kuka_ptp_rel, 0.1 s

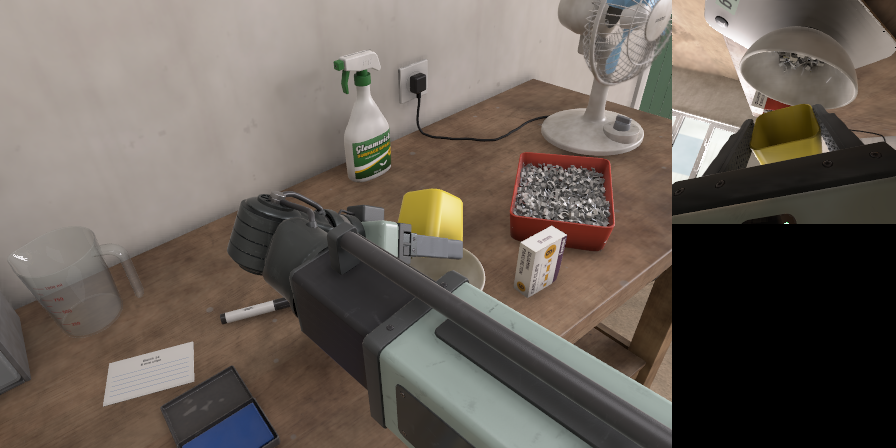R joints 39 79 -57 -97 64, 361 -520 1017, -62 -57 -54, 79 -44 -43, 74. Torso joints 656. Camera 340 -5 1462, 21 -77 -60, -98 -19 -11

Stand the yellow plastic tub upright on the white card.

PTP_REL {A1 0.01, A2 0.2, A3 -0.78, A4 3.51, A5 3.96}
GRIP(55.3)
